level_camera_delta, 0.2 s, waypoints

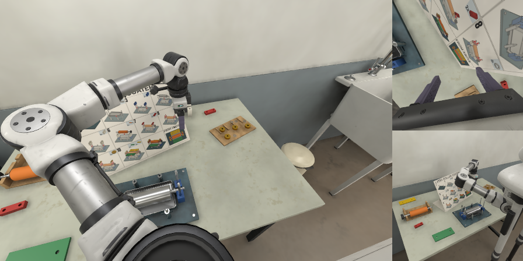R -65 426 492, -1 100 0, -20 0 98, 84. Base. Head -15 45. Camera 580, 0 71 71, 100 0 0

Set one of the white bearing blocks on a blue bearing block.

R500499499 B513463500
